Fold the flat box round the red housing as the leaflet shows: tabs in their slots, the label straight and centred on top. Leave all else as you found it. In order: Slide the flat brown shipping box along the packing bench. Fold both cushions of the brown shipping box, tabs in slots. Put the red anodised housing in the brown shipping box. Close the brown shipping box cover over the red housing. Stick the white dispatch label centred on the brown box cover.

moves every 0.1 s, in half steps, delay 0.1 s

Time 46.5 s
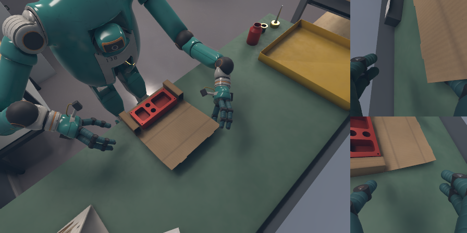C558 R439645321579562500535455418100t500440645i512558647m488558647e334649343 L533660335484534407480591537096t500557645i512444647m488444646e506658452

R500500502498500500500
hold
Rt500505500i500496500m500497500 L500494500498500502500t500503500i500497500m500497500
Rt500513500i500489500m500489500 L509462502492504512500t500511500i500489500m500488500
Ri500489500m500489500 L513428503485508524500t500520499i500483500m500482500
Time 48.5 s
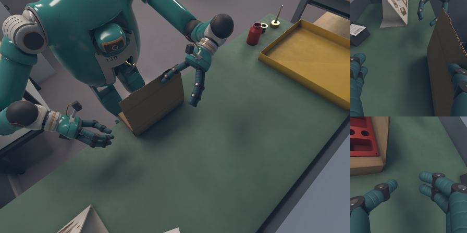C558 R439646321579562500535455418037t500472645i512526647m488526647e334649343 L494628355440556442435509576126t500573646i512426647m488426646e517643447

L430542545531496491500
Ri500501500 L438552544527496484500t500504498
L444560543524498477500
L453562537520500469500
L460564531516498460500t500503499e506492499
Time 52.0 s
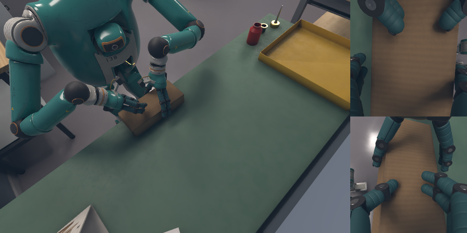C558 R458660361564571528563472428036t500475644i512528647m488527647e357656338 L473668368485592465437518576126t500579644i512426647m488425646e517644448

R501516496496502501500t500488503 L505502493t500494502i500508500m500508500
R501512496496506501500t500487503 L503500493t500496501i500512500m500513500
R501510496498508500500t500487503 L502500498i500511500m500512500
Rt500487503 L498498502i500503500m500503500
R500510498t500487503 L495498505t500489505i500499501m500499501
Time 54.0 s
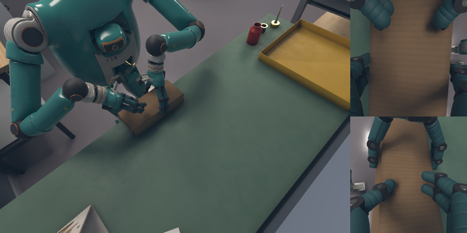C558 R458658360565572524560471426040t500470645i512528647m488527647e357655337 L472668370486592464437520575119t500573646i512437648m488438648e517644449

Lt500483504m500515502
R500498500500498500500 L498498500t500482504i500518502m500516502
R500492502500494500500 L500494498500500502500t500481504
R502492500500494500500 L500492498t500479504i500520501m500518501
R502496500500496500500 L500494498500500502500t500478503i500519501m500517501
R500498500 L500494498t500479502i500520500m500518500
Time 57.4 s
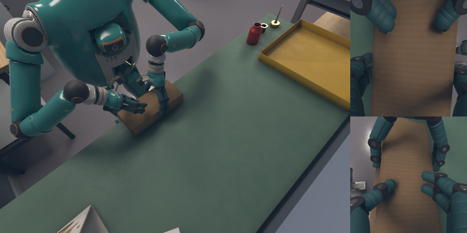C558 R459659360564572527563471428040t500471645i512528647m488527647e357655337 L472668369486592463436521574115t500571646i512438649m488439649e517644449

R504464481494506501500 Lt500506499i500490498m500488498
R512460450486516501500t500499500 L503486503t500503500i500492498m500491498
R523478413474528501500t500502500 L510466510i500496499m500496499
R530492389465536501500 L527450521i500497499
R532494383464540502500 L544438534
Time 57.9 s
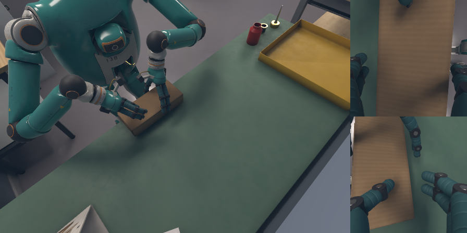C558 R463652343566575501549458424041t500470646i512528647m488527647e362648330 L475661371486592463436521574126t500576645i512427647m488427647e520641449

R530496381464540502500 L558438535500500510500t500499500i500499500m500499500
R530496383464538502500 L569442526501502524500
R532496383464538502500 L579450516502502536500
R534496382464540502500 L582454511503504542500
R534498382465540501500 L561466508501502533500
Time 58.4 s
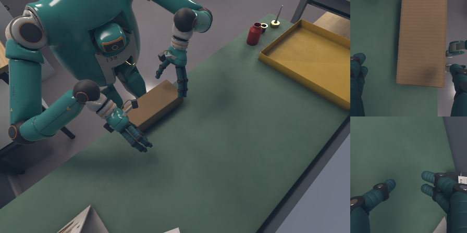C558 R470651313558570459526436427040t500471646i512528647m488527647e369644327 L491647377468588464435507575126t500575645i512426647m488426647e526637459

R534498380464538502500 L527484502499500515500
R534498380464538502500 L504498499
R534498380464540502500 L500502498500500500500
R534500380464540502500 L500502500
R536502380464538502500e579480506
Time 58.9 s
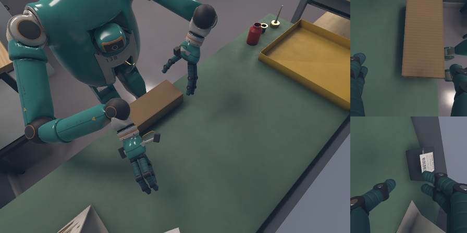C558 R478650276531549419502414449040t500471646i512528647m488527647e388642326 L496644378458584464435500576126t500575645i512426647m488426647e527636462

R527500415472528502500
R511498463
R501502494496502501500
hold
hold
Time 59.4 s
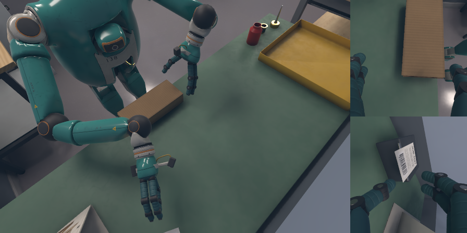C558 R481649264520538410498408461040t500471646i512528647m488527647e397639327 L496644378458584464435500576126t500575645i512426647m488426647e527636462

hold
R502502502
R502502502 L500502500
R502502500
hold
hold
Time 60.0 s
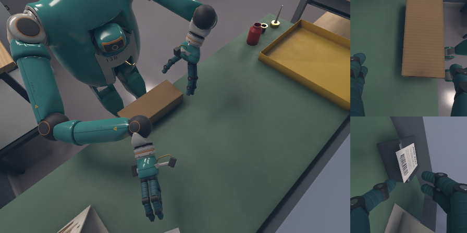C558 R482650264520538410498408461040t500471646i512528647m488527647e397639327 L496644378458584464435500576126t500575645i512426647m488426647e527636462

R502504498t500501500i500499500m500499500
R510524478498496509500t500505500i500495500m500495500
R516546458494492518500
R516546452494492518500t500505500i500495500m500495500
R516532458497494513500t500505500i500495500m500495500
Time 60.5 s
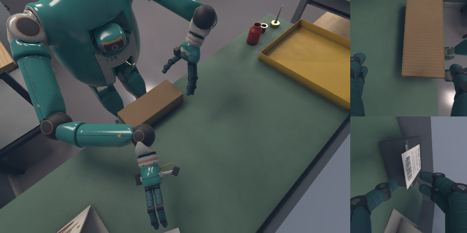C558 R484657257520537409508407464031t500476646i512523647m488523647e400638328 L497644378458584464435500576126t500575645i512426647m488426647e527636462

R513516465t500505500i500495500m500495500
R512508469t500505500i500495500m500495500
R506504482t500505500i500495500m500494500
Rt500505500i500495500m500495500
Rt500505500i500495500m500494500
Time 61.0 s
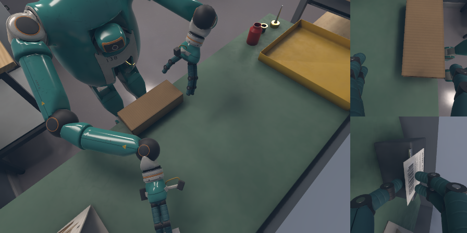C558 R487659251520538409511407464017t500482646i512517647m488516647e404636329 L497644378458584464435500576126t500575645i512426647m488426647e527636462

Rt500505500i500495500m500494500
Rt500505500i500495500m500494500
Rt500505500i500495500m500494500
Rt500505500i500494500m500494500
Rt500505500i500494500m500499500
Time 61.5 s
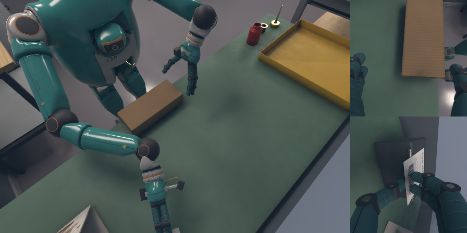C558 R486659251520538410511407464001t500490646i512509647m488508647e404636329 L496644378458584464435500576126t500575645i512426647m488426647e527636462

R500500500t500501499i500499499m500498499
Rt500505497i500497498m500494497
R500500498t500508495i500494496m500491496
Rt500510495i500492496m500490496
hold
R498500500
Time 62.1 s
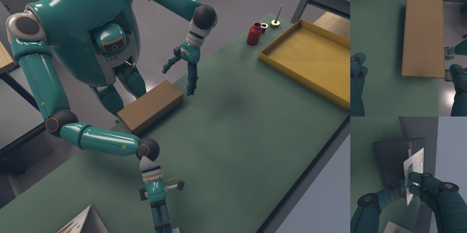C558 R486659251520537409511407464000t500492645i512508646m488507647e404636328 L497644378458584464435500576126t500575645i512426647m488426647e527636462

hold
hold
R498476500
R498450500
R499428504e492472481
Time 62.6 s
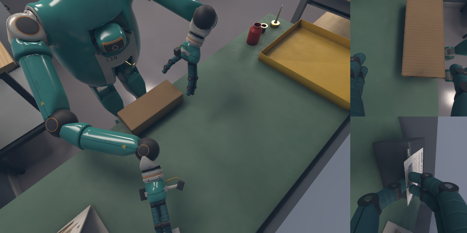C558 R486656250520538410511407464000t500493644i512507646m488506647e404635327 L497644378458584464435500576126t500575645i512426647m488426647e527636462

R498422509500498500500e492468479
R496424519500492502500
R491436537500484502500
R485464563501470506500
R479486584502456508500
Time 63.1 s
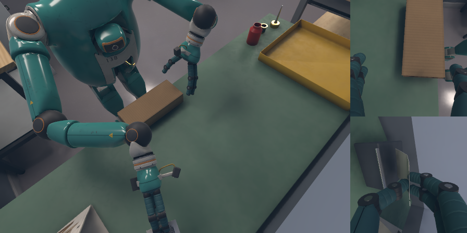C558 R485639255525538411514408464000t500493644i512507646m488506647e399630323 L497644378458584464435500576126t500575645i512426647m488426647e527636462

R475496595502450510500e400502482
R476500599502450510500e405492485
R478500599502450510500e414486490
R478502599504448509500e418480491
R478500599504448507500e423470492
